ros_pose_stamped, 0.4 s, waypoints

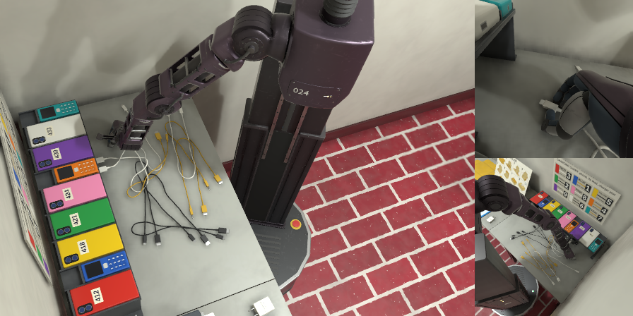R -2 -550 -2, 4 -42 -91, -100 -9 0, 9, tips 15 24 90, 15 55 91, 5 37 62, -8 34 55, -18 33 50. Base. Camera 910 -199 1450, -54 4 -84, -12 98 12
pose: {position: {x: -0.0018, y: -0.5503, z: -0.0023}, orientation: {x: 0.720, y: -0.659, z: 0.160, w: 0.146}}
gripper: {position: 0.0087}
thumb: {thumb_x: 0.0145, thumb_y: 0.0243, thumb_z: 0.0900}
index: {index_x: 0.0146, index_y: 0.0546, index_z: 0.0912}
middle: {middle_x: 0.0053, middle_y: 0.0367, middle_z: 0.0624}
ring: {ring_x: -0.0080, ring_y: 0.0340, ring_z: 0.0554}
little: {little_x: -0.0183, little_y: 0.0330, little_z: 0.0500}
base: {forward: 0.0000, left: 0.0000, turn_left: 0.000}

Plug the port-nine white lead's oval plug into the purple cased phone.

pose: {position: {x: -0.0014, y: -0.5495, z: -0.0037}, orientation: {x: 0.721, y: -0.658, z: 0.161, w: 0.145}}
gripper: {position: 0.0036}
thumb: {thumb_x: 0.0147, thumb_y: 0.0282, thumb_z: 0.0909}
index: {index_x: 0.0156, index_y: 0.0504, index_z: 0.0921}
middle: {middle_x: 0.0052, middle_y: 0.0368, middle_z: 0.0617}
ring: {ring_x: -0.0080, ring_y: 0.0342, ring_z: 0.0549}
little: {little_x: -0.0179, little_y: 0.0324, little_z: 0.0497}
base: {forward: 0.0002, left: -0.0001, turn_left: -0.001}
